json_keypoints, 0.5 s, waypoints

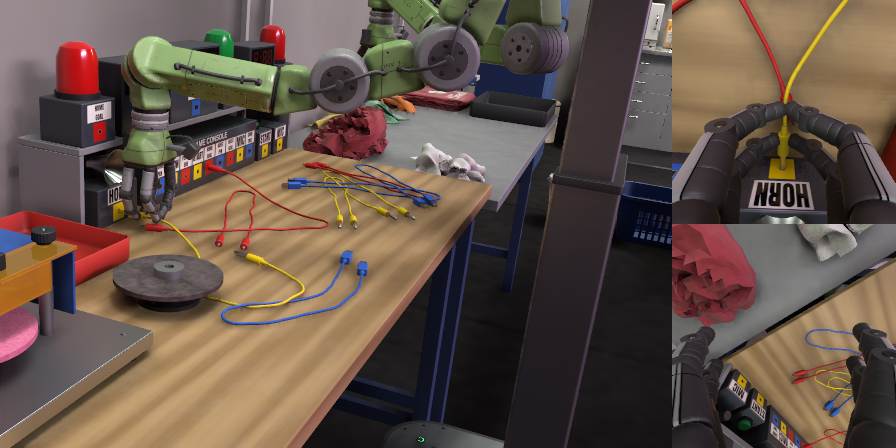R 442 -399 189, 0 0 -100, -87 50 0, 126, tips 18 -74 147, 18 74 147, -18 74 147, -18 -74 147. L 575 369 30, 0 0 -100, -3 100 0, 0, tips 19 7 145, 18 -5 144, -18 -11 147, -18 12 146. Base. Camera -148 1423 461, 32 -89 -32, -93 -37 9
{"right": {"points": [442.2, -398.8, 309.1, 504.9, -435.6, 188.9, 378.4, -362.4, 189.4], "thumb": [18.4, -73.8, 146.7], "index": [18.4, 73.7, 146.7], "middle": [-18.4, 73.7, 146.7], "ring": [-18.4, -73.7, 146.7]}, "left": {"points": [574.7, 369.9, 150.0, 574.2, 379.4, 30.0, 574.9, 359.5, 30.1], "thumb": [18.8, 7.0, 144.9], "index": [18.4, -5.5, 144.0], "middle": [-18.4, -10.8, 146.6], "ring": [-18.4, 11.7, 146.4]}, "base": [0.0, 0.0, 0.000]}

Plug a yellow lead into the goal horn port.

{"right": {"points": [441.8, -399.0, 309.3, 504.5, -435.6, 189.0, 378.0, -362.4, 189.5], "index": [18.4, 73.6, 146.7]}, "left": {"points": [571.6, 369.4, 149.3, 579.3, 379.5, 29.5, 579.9, 359.5, 29.5], "thumb": [18.9, -1.2, 140.8], "index": [18.4, 6.1, 138.3], "middle": [-18.4, 8.3, 138.1], "ring": [-18.4, -7.0, 138.0]}, "base": [0.0, 0.1, 0.000]}
